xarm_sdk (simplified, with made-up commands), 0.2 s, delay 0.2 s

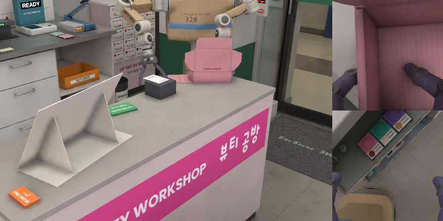R 491 -320 -13, 34 16 -93, -4 -98 -18, 126, tips 0 -74 146, 0 74 147. L 506 88 22, 38 6 -92, -5 -100 -8, 46, tips 0 32 146, 0 -31 146. Base. Camera 2619 -376 775, -91 6 -41, 6 100 0
right.set_servo_cartesian([491.0, -320.3, -12.8, -169.1, -19.3, -5.9])
right.set_gripper_position(850)
right.move_thumb(0.0, -74.0, 145.8)
right.move_index(0.0, 74.2, 146.6)
left.set_servo_cartesian([506.0, 88.4, 21.6, -174.7, -21.9, -4.6])
left.set_gripper_position(309)
left.move_thumb(0.0, 31.5, 145.8)
left.move_index(0.0, -31.0, 146.5)
base.move(0.0, 0.0, 0.0)

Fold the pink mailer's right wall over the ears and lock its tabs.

right.set_servo_cartesian([491.5, -312.7, -4.0, -169.0, -19.5, -5.9])
right.move_thumb(0.0, -75.2, 146.4)
right.move_index(0.0, 74.3, 145.9)
left.set_servo_cartesian([506.0, 89.8, 14.9, -173.7, -21.7, -4.8])
left.set_gripper_position(344)
left.move_thumb(0.0, 38.1, 147.1)
left.move_index(0.0, -28.9, 146.5)
base.move(0.0, 0.1, 0.0)
